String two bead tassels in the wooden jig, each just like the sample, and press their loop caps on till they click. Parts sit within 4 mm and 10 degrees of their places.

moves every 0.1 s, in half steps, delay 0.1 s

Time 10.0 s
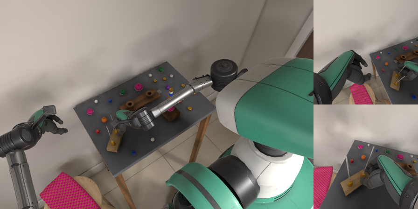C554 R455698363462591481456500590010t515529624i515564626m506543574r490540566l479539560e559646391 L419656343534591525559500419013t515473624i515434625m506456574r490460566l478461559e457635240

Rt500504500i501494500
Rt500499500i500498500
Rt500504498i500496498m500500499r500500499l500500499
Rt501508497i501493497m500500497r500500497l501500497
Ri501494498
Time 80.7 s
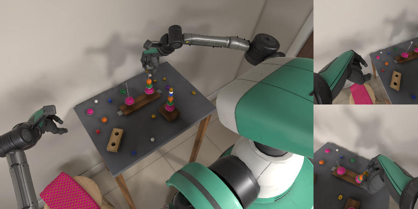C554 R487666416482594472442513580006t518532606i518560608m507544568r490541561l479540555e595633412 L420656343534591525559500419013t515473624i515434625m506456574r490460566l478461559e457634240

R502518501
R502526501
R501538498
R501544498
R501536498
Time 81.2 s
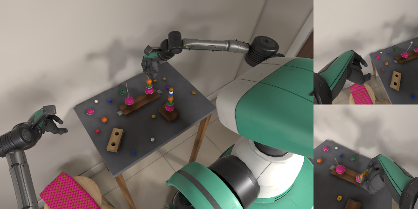C554 R487674416482594472442513580006t518532606i518560608m507544568r490541561l479540555e596637412 L420656343534591525559500419013t515473624i515434625m506456574r490460566l478461559e457634240

R500524500t499501500
R500514500t499500500i500499500
Rt500499500i500501500
Ri500502500
Rt501498500i500503500
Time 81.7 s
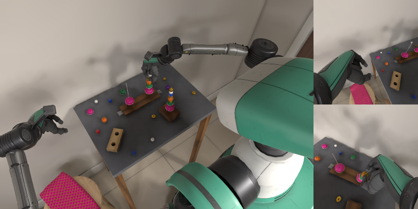C554 R487678416482594472442513580007t518531606i518561608m507544568r490541561l479540555e596639412 L420656343534591525559500419013t515473624i515434625m506456574r490460566l478461559e457634240

Rt500494500i499507500m500500502r500500502l500500502
Rm500500504r500499503
Rt499497500i499504499m500500504
R502496501m500500503r500500502l500500502
R506488507500502500500m500500502r500500502
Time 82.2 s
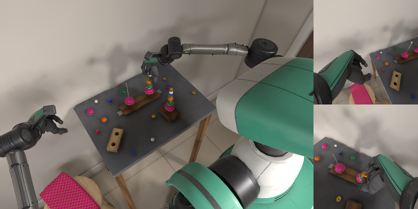C554 R487677416482594472442513580016t518525606i517568608m507544572r490540564l478540557e596639412 L420656343534591525559500419013t515473624i515434625m506456574r490460566l478461559e457634240

R511484514500506500500t500501500i500499500l501499502
R515492525500512500500t500503499i500497499m500500499r500500499l501500500
R519506535500518500500t500501500i500499500m500500501r500500501l501500501
R520524549500526500500l500500501
R517536558500534500500
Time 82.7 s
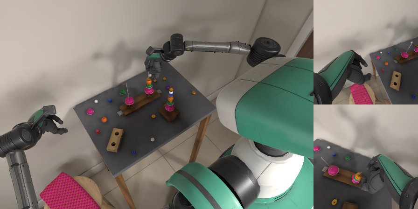C554 R490677422479594474450513586013t517527606i517566607m507544574r490540566l479539559e598638412 L420656343534591525559500419013t515473624i515434625m506456574r490460566l478461559e457634240

R510544564500538500500
R504548568500540500500
R500552568501540498500
R500550568503538499500
R497548565502536501500
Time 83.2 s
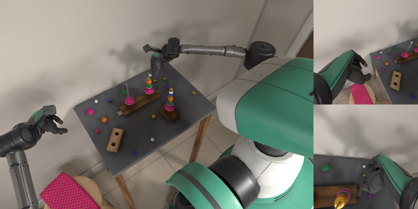C554 R491690441472594483485513598014t517527606i517567608m507544575r490540566l478539560e594642411 L419656343534591525559500419013t515473624i515434625m506456574r490460566l478461559e457634240

R498548558502534501500
R494546546502528501500
R494542532503520499500
R493534516502512501500
R493522506
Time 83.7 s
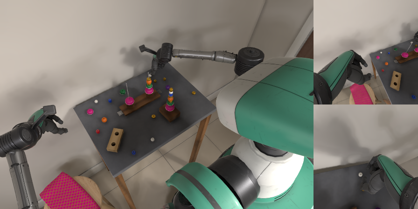C554 R489701452469594489505513599014t517527606i517567608m507544575r490540566l478539560e587646409 L419656343534591525559500419013t515473624i515434625m506456574r490460566l478461559e457634240

R496510498500502500500
hold
hold
hold
R497508501
R496516500
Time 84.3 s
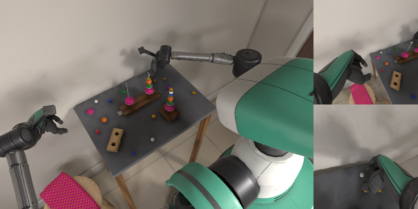C554 R489703452468594490507513599014t517527606i517567608m507544575r490540566l478539560e585647408 L420656343534591525559500419013t515473624i515434625m506456574r490460566l478461559e457634240

R492524498
R490524498t500503500i500497500
R492520498t500505500i500495500
R496514498
Ri500495500
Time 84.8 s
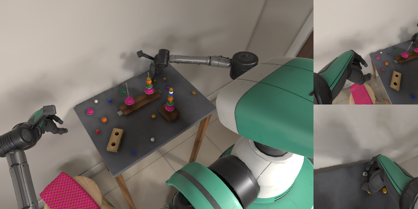C554 R487708452469594490507513599009t517530606i518564608m507544575r490540566l478539560e582649406 L419656343534591525559500419013t515473624i515434625m506456574r490460566l478461559e457634240

Rt500502500i500495500
Ri500495500
Rt500502500i500495500
R500500500t500499499i500499499m500500499
Rt501501498i501498498m500500497r500500497l501500498
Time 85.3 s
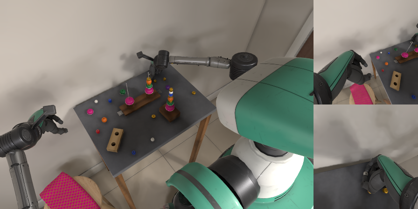C554 R487709452468594490507513599004t517532607i518558609m507544575r490540566l478539560e582650406 L420656343534591525559500419013t515473624i515434625m506456574r490460566l478461559e457634240

R500498500
R501490498t500504499i500497499m500500497r500500497l501500497
R498478495500498500500t500503500m500500497r500500497
R493462486500494500500m500500497l500500498
R486450474500488500500m500500497r500501498l500501498
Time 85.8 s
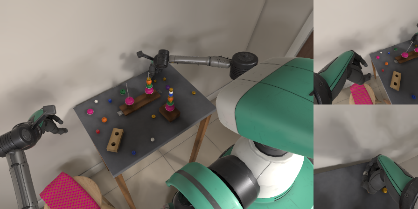C554 R486707452468594489507513599003t518533606i518558608m507544570r490540563l479539557e582649406 L420656343534591525559500419013t515473624i515434625m506456574r490460566l478461559e457634240

R477440454500482500500r500501498
R469436438500476500500
R464432429500472500500
R463434426500470500500
R463432426498470499500
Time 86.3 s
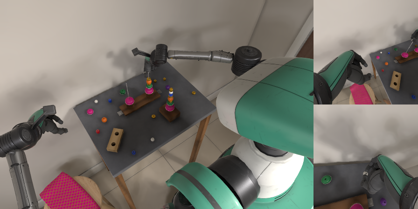C554 R480691437471594484487513598003t518533607i518558608m507544568r490541560l479540555e583642408 L420656343534591525559500419013t515473624i515434625m506456574r490460566l478461559e457634240

R464432424498470499500
R466432425498470499500
R466432425500470500500
R468434426500470500500
R469436429499472502500
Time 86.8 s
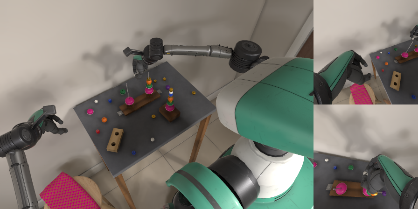C554 R472675419476595478464513592003t518533607i518558608m507544567r490541560l479540555e579636406 L420656343534591525559500419013t515473624i515434625m506456574r490460566l478461559e457634240

R472446437497474501500
R477456445498478499500
R482472457500482500500
R487486466500486500500
R492502479
